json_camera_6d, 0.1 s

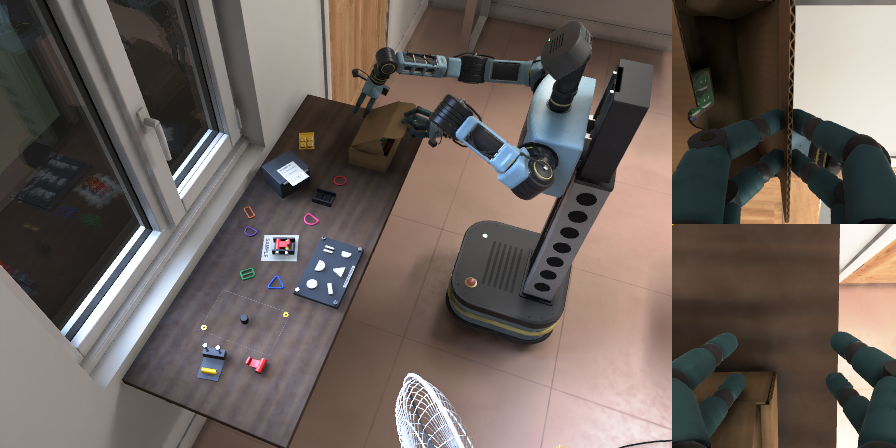R 104 -432 2051, -29 49 83, 37 -74 56, 69, tips 18 -43 131, 19 43 131, -19 43 131, -19 -40 131. L 234 -346 1880, -93 -25 27, -7 -62 -78, 0, tips 19 8 129, 19 -5 129, -19 -5 130, -19 8 130. Base. Camera 1439, -2 -61 -79
{"right": {"position": [0.104, -0.432, 2.051], "rotation": [-0.884, -0.467, -0.032, 0.370, -0.739, 0.563], "gripper": 0.069, "thumb": [0.018, -0.043, 0.131], "index": [0.019, 0.043, 0.131], "middle": [-0.019, 0.043, 0.131], "ring": [-0.019, -0.040, 0.131]}, "left": {"position": [0.234, -0.346, 1.880], "rotation": [-0.364, 0.743, -0.562, -0.065, -0.622, -0.780], "gripper": 0.000, "thumb": [0.019, 0.008, 0.129], "index": [0.019, -0.005, 0.129], "middle": [-0.019, -0.005, 0.130], "ring": [-0.019, 0.008, 0.130]}, "base": [0.000, 0.000, 0.000]}

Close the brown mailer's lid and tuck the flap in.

{"right": {"position": [0.106, -0.427, 2.052], "rotation": [-0.888, -0.458, -0.033, 0.363, -0.744, 0.560], "gripper": 0.069, "thumb": [0.018, -0.043, 0.131], "index": [0.019, 0.043, 0.131], "middle": [-0.019, 0.044, 0.131], "ring": [-0.019, -0.044, 0.131]}, "left": {"position": [0.217, -0.353, 1.881], "rotation": [-0.364, 0.743, -0.561, -0.044, -0.616, -0.787], "gripper": 0.000, "thumb": [0.019, -0.003, 0.124], "index": [0.019, 0.010, 0.120], "middle": [-0.019, 0.014, 0.119], "ring": [-0.019, -0.010, 0.121]}, "base": [0.000, 0.000, 0.000]}
